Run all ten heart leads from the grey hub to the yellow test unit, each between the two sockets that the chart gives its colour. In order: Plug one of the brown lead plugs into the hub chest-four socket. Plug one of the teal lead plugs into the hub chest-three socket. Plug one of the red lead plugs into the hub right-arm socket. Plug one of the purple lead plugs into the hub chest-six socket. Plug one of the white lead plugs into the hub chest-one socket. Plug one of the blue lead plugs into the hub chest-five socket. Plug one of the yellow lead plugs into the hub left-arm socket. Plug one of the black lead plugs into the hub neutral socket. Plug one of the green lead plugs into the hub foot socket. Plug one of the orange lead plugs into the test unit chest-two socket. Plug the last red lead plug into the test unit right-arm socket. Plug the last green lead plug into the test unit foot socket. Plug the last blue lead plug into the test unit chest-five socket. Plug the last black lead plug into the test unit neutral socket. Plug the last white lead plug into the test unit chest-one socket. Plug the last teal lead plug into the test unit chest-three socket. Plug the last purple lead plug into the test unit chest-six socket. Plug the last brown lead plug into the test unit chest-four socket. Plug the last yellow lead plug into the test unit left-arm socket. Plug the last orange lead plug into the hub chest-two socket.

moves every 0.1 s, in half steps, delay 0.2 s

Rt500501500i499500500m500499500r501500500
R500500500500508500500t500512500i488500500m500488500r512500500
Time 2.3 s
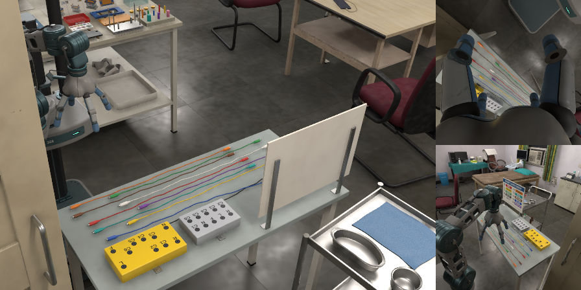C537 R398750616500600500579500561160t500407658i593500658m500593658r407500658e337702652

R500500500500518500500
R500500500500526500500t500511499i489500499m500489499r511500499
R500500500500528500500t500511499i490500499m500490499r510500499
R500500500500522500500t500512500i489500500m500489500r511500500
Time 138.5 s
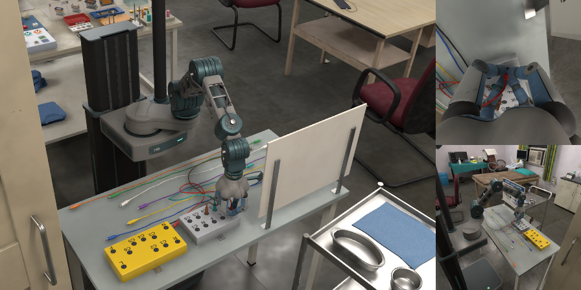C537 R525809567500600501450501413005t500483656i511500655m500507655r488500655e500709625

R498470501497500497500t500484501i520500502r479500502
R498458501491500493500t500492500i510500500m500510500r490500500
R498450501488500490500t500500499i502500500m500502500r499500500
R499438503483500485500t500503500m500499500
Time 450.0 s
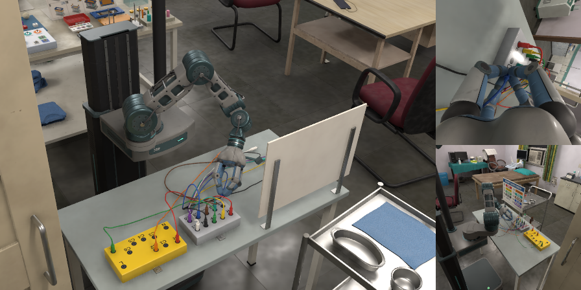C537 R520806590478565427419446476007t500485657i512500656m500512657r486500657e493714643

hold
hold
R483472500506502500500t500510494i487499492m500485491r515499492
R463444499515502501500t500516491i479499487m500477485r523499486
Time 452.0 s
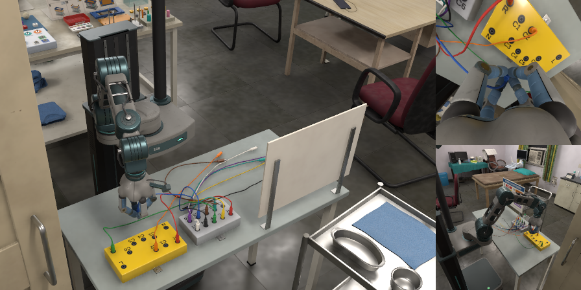C537 R450793541500600506414503450005t500486656i511500655m500511656r486500656e428701603

R505536479i472498479m499469477r531498478
R507518491i472498480m499469477r531498478
Rt500520488i475498482m499472480r529498481
Rt500515492i481498488m499478486r522498487
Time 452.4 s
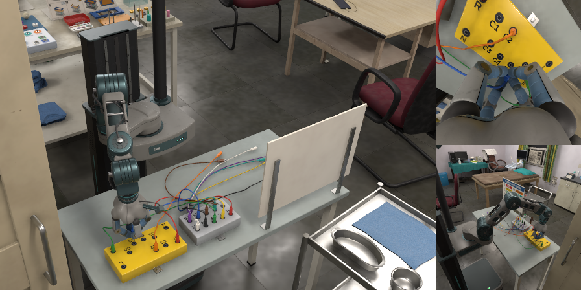C537 R448802532502600507414505449005t500486656i511500655m500511656r486500656e429709592

Ri481498488m499478486r522498487
Ri481498488m499478486r522498486
Rt500516491i481497488m499478486r523497486
R500506500t500518489i477497485m499475483r526497483
R498516501t500519489i477497484m499474482r527497482
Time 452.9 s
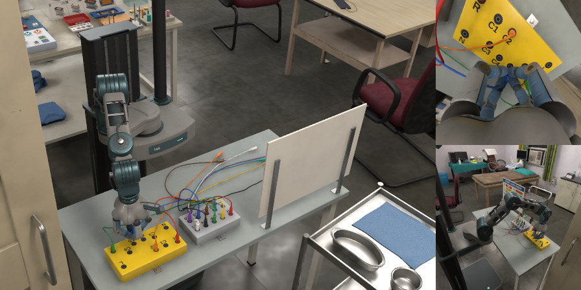C537 R448803531502600506414505450006t500486656i511500655m500511656r486500657e429709591

R498522501i477497484m499474482r527497482
R500520500i477497484m499473482r527497482
R502514499i477497484m499474482r527497482
R501510497i477497484m499474482r527497482
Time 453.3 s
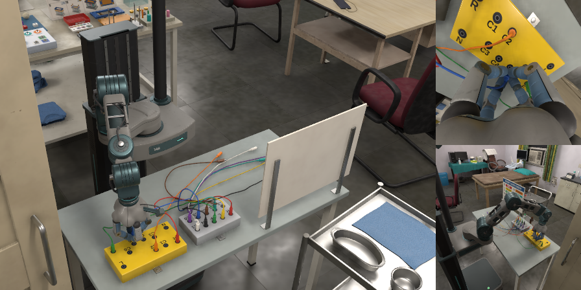C537 R448805532502600506414505450005t500486656i511500655m500511656r486500656e429710591

R502508493t500521487i473497481m499470478r531497479
R501508491t500524484i470497477m499467474r534497475
R502512493t500526482i467497473m499464470r537497471
R500518496i467497473m499464470r537497471
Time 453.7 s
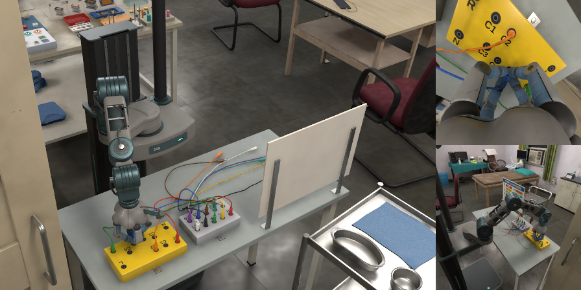C537 R448807531502600506414505450005t500486656i511500655m500511656r486500656e430711590

R500522496i467497474m499464471r537497471
R501526497t500525483i467497474m499464471r537497471
R501524497i467497474m499464471r537497471
Ri466500472m500463470r537500470
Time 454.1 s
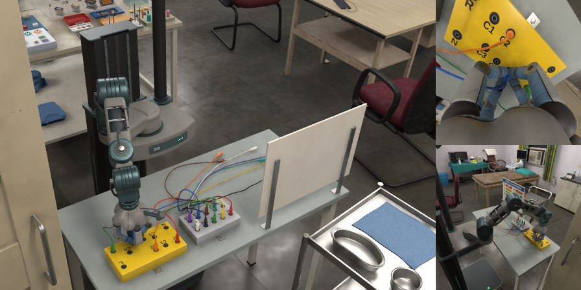C537 R448808531502600507414505449004t500487655i510500655m500510656r487500656e430712589

hold
R499520498
hold
Rt500519488i473500480m500471478r530500479
R500510500t500507496i490500494m500489494r511500494
R501502502t500499500i501500500m500501500r499500500
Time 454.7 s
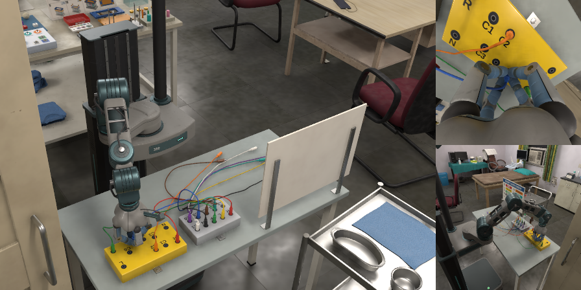C537 R448809531502600506414505449004t500487655i510500655m500510656r487500656e430712588

R501498502t500497500i503500500m500503500r497500500
R501494502t500499500i500500499m500501500r499500500
R501482502498500501500t500498500i501500500m500502500r498500500
R500470500496500500500t500491500i511500500m500513500r491500500
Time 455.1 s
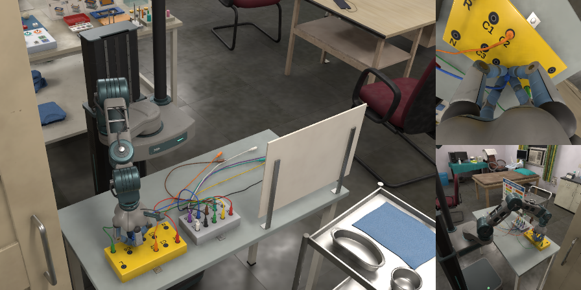C537 R448809531502600506414505450010t500484656i514500656m500513656r484500656e430712589

R501456502487500499500t500487501i518500501m500519500r487500501
R499448503480500499500i515500502m500515501r488500501e485468549
R500438504472500500500t500494502m500507501e482462565
R500432504468502500500t500498501
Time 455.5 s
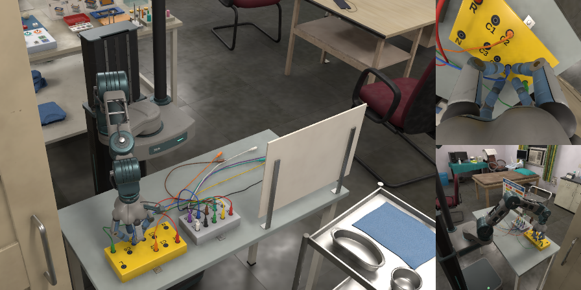C537 R449802531502600500414502449034t500473656i525500656m500526657r475500657e429708593

R501428504466502500500
R505432507470498501500t500505500i495500500m500495500r505500500
R529452525480484497500r505500500
R555474547488470496500t500505500i495500500m500495500r505500500
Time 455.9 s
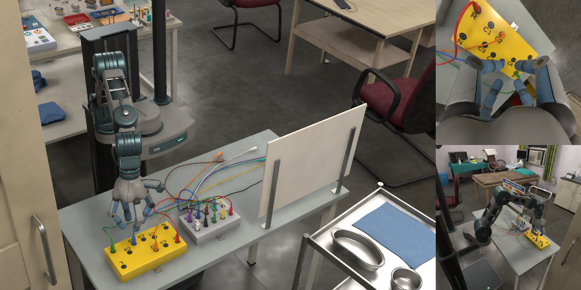C537 R449787531502597477413490451041t500470657i530500657m500530658r470500657e425700608

R575488566490458495500t500503499i495500498m500495498r505500498
R584494575489452494500t500508497i487500495m500487495r512500495
R585498576488448492500t500502499i496500499m500496499r503500499
R582500573488448492500t500505498i493500497m500493497r507500497
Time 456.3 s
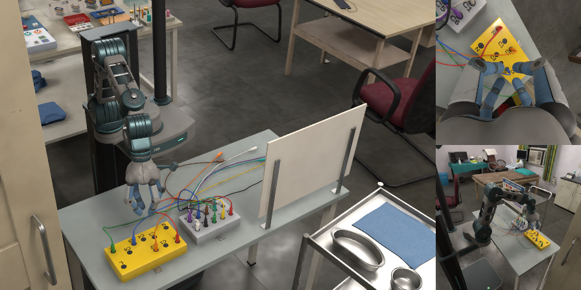C537 R461782541511594468427486433028t500476657i524500657m500524657r477500656e423694620

R580502568488446492500t500496502i506500503m500506503r494500503
R577502567488446492500
R575502566488446490500
R574502564488448490500
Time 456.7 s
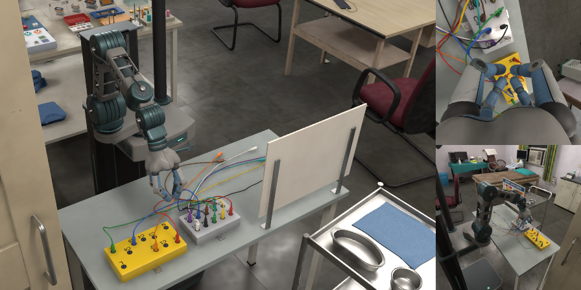C537 R479782556529590467456482412022t500479656i519500656m500519656r480500655e421692629

R571504563490448491500
R571506563490446491500
R573506562490446491500
R572506560489448489500
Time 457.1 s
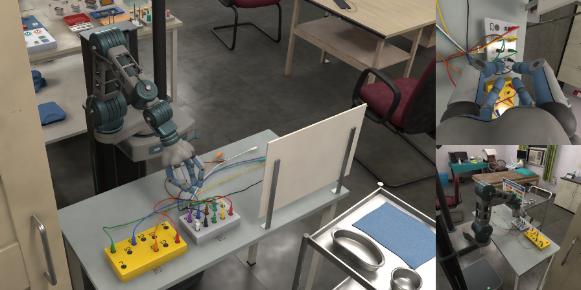C537 R495782569545585474490475404028t500476657i523500657m500523657r476500657e421692631

R572506558489448489500e521512481
R572508560492446490500
R571508561492446490500
R574510559491446488500
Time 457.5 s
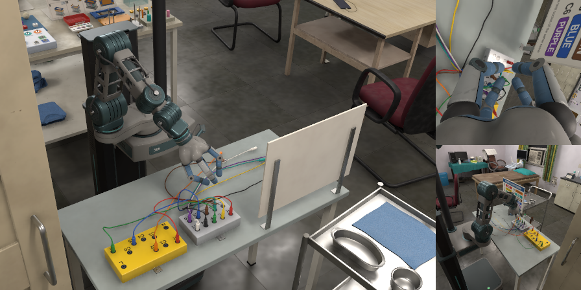C537 R510784582559580487525467409028t500476657i524500657m500524657r476500657e424693629

R575512561494446490500
R576512563496446489500
R578514562496446489500
R580516563496448489500
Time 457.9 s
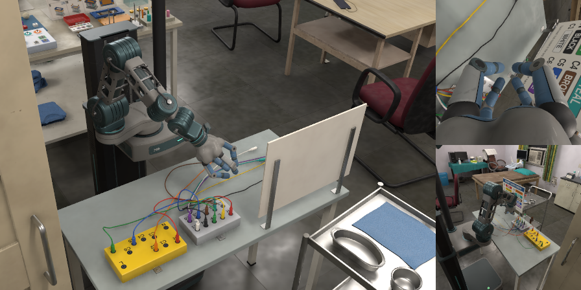C537 R526786596565576508555460427028t500476657i524500657m500524657r476500657e433695622

R582518567498448488500
R587520569499446487500e587544460
R590526572499446487500e597556463
R593532574499448485500
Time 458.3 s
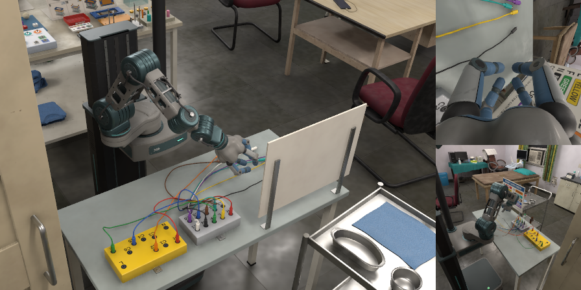C537 R543789610563571531575453454028t500476657i524500657m500524657r476500657e449701613

R594544577501452487500
R590554572503460490500
R566558554505476496500
R537550531
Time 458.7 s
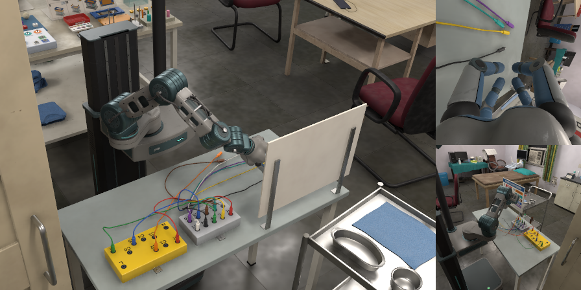C537 R563796626554566553583446483028t500476657i524500657m500524657r476500657e471713606

R513532512502500499500
R503514503
hold
R500500500
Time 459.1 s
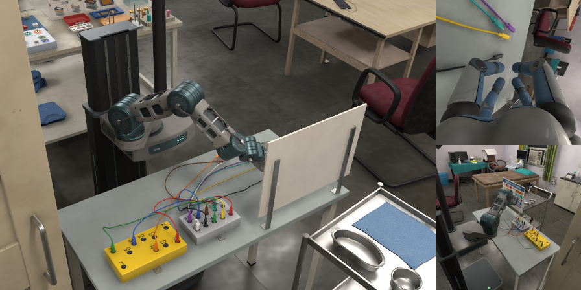C537 R570805632550564558583446488028t500476657i524500657m500524657r476500657e485723604

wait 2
R504508516501500502500
R510518531501498502500
R515532544
R514540542
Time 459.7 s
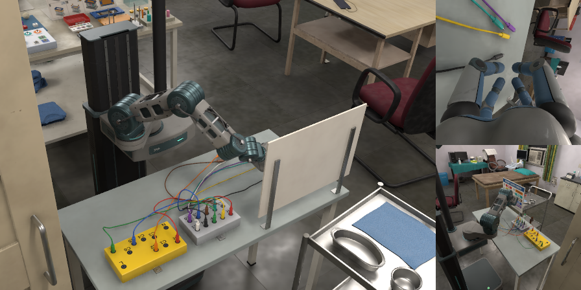C537 R570806633550564558583446488028t500476657i524500657m500524657r476500657e485723605

R508542533
R505536518
R502528506
R501520502
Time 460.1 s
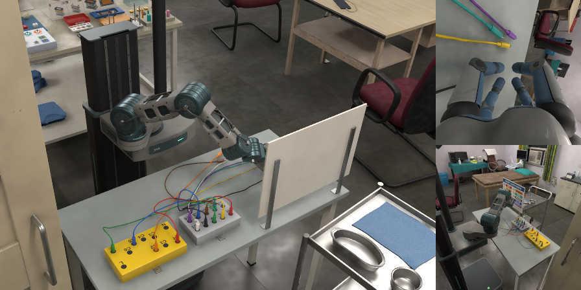C537 R573814642549564559584446489028t500476657i524500657m500524657r476500657e491727608

R500510500
R500506500t500504500i495500500m500495500r504500500
R500508500498500501500
R500508500t500504501i495500500m500495500r503500501
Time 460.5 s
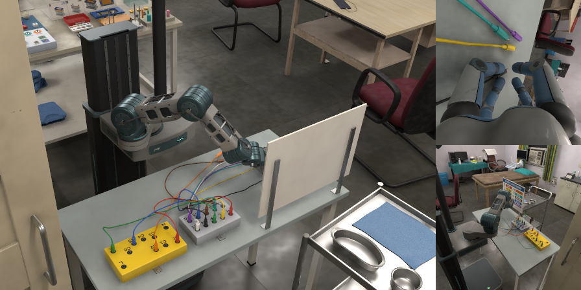C537 R573818643549564559583446489027t500477657i524500657m500524657r477500657e492729608

R498506501t500503501i495500500m500495500r498500501
R498508501t500501499i497500498m500496498r502500499
Ri497500498
Rr502500499
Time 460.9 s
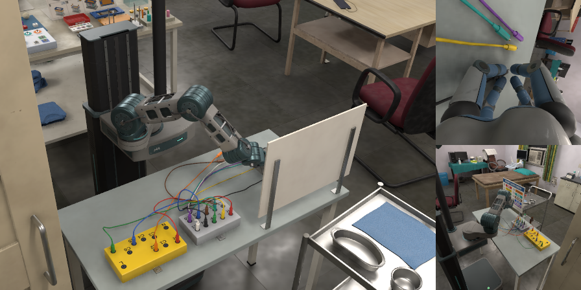C537 R573818642550564558583446489017t500482658i518500658m500518658r481500657e493729608

hold
hold
hold
R497502499
R497498499
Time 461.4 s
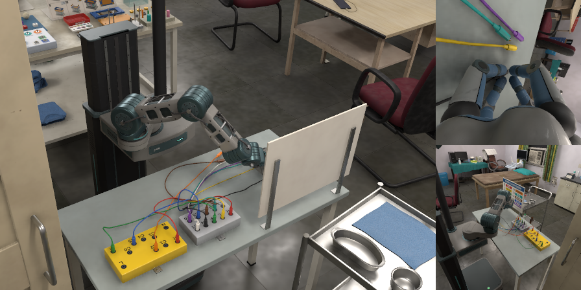C537 R573818642550564558583446489014t500482656i515500656m500515656r482500656e493729608

R498490501e490502502
R500482500e491496504
R500470500
R500468500
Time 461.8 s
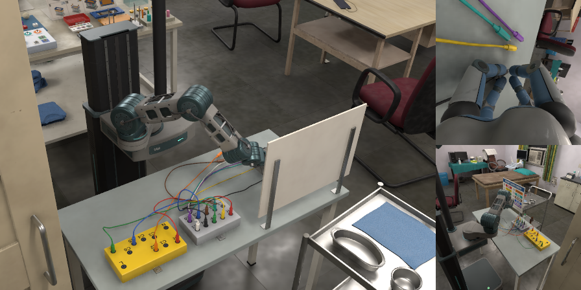C537 R573818642549565558584446489015t500481656i515500656m500515656r481500656e492729608

R500472500
hold
hold
hold
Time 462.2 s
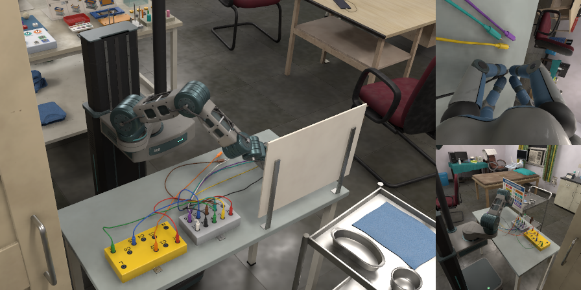C537 R573812642549565558584446489015t500481656i515500656m500515656r481500656e490726609

hold
R489484487500506504500
R478470476497516510500
R469468469495530519500t500502500i499500500m500499500r503500499
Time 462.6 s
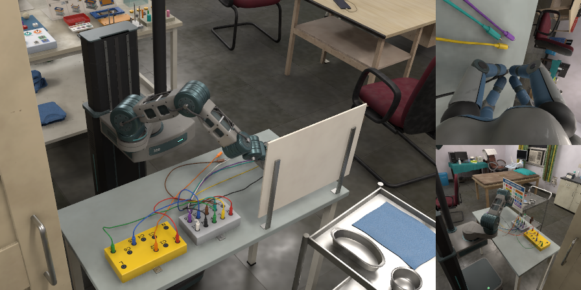C537 R573812642549565558584446489015t500481656i515500656m500515656r481500656e490726609

R466478468495542526500
R469484469494548528500t500503499i498500499m500498499r504500498
R469486469494550528500t500503498i497500498m500497498r505500497
R471488470495552526500t500504498i496500498m500497498r506500497
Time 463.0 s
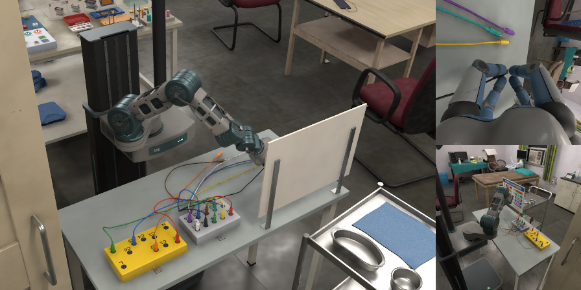C537 R568807636551572547586456473014t500482657i515500656m500515656r482500656e481716613

R474490471494552524500t500504498i496500498m500496498r507500497
R474490471493552522500t500505498i496500498m500496498r507500497
R475490473495554519500
R475492475494556517500r507500497
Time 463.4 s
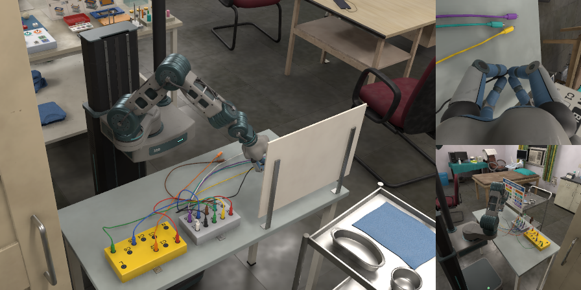C537 R561804629550583525577470444011t500482656i512500654m500512654r482500656e473706620

R475494475493556516500
R475496475492556512500
R476496477491556510500
R476494477490556508500
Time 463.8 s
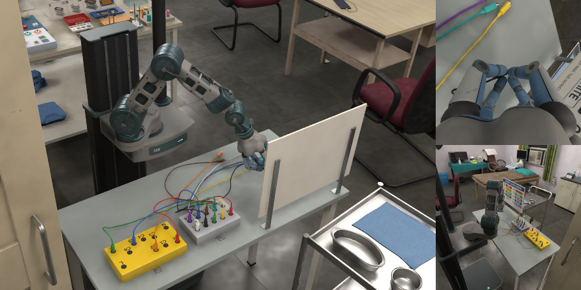C537 R556803623545589503553476419009t500483656i511500654m500511654r483500656e469701626

R476496477490556506500
R477496474488556502500e511506528
R478498476487556501500e515510528
R475498475487556499500
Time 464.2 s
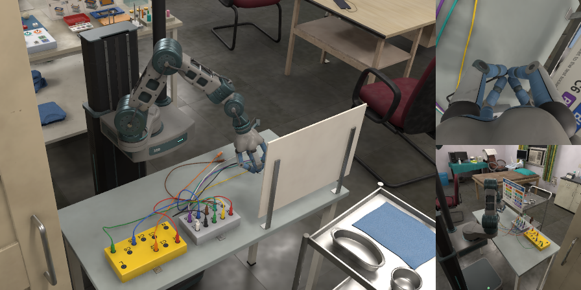C537 R550802617537591481518473406009t500483656i511500654m500511654r483500656e468700631

R478500476486556497500
R477500474483556496500
R475500475483554494500
R475500473480554493500
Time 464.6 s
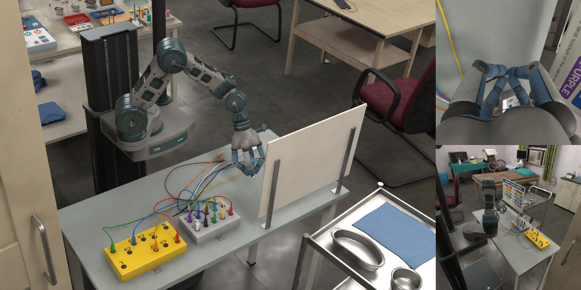C537 R545801611525588460480465409009t500483656i511500654m500511654r483500656e472701636

R474500471479554491500
R472502472479552489500
R471502470477550490500
R470502467474550489500
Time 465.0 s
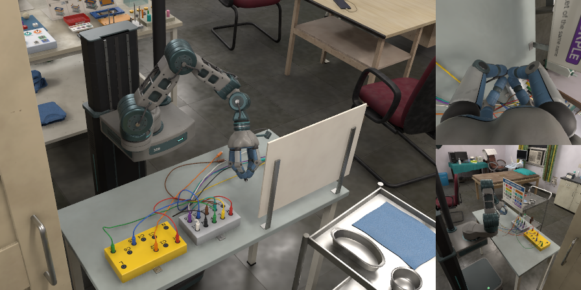C537 R539801605511581442445456429009t500483656i511500654m500511654r483500656e479705641

R466504462474548489500
R449508447480540497500
R435514433486530508500
R439526442494518511500t500504499i499500500m500499500r506500498
